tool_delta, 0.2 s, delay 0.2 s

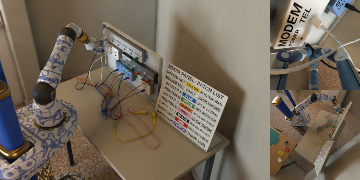R -244 1063 1862, 47 77 42, -59 63 -50, 6, tips 0 -17 146, 9 0 142, -6 -1 142. Base. Camera 2030, 0 60 80, 100 0 0

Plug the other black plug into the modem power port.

R501488509497502502499t500500500i486498492m514497490 B500500500
